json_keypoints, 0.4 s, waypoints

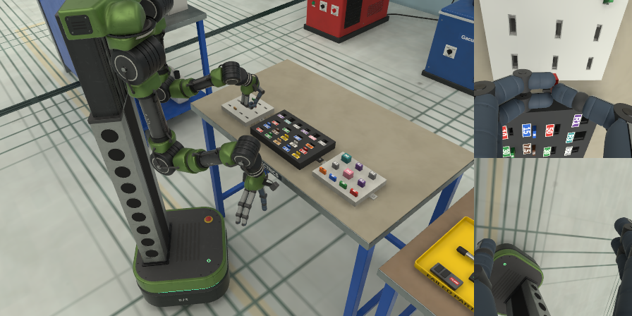R 379 -445 77, -14 -44 -89, -57 -70 44, 126, tips 0 -75 146, 12 74 147, -12 74 147. L 441 185 75, 15 11 -98, 82 55 19, 0, tips 0 8 128, 12 -6 130, -12 -7 130. Base. Camera 344 -1299 1080, 0 75 -66, 100 -6 -7
{"right": {"points": [396.0, -393.0, 183.3, 420.1, -394.2, 44.9, 337.4, -496.5, 108.5], "thumb": [0.0, -74.9, 145.6], "index": [11.5, 73.7, 146.7], "middle": [-11.5, 73.7, 146.7]}, "left": {"points": [422.8, 171.2, 192.7, 449.5, 190.1, 76.8, 433.2, 179.2, 73.0], "thumb": [0.0, 7.5, 128.4], "index": [11.5, -6.5, 130.4], "middle": [-11.5, -6.6, 130.2]}, "base": [0.0, 0.0, 0.000]}

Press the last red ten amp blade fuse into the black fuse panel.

{"right": {"points": [396.0, -393.5, 183.1, 420.1, -394.6, 44.7, 337.4, -496.9, 108.3], "index": [11.5, 73.6, 146.8], "middle": [-11.5, 73.6, 146.8]}, "left": {"points": [428.0, 47.9, 185.3, 465.1, 72.8, 73.5, 449.1, 62.3, 67.7], "thumb": [0.0, 5.7, 127.4], "index": [11.5, -4.9, 129.4], "middle": [-11.5, -5.9, 129.4]}, "base": [0.0, 0.1, 0.000]}
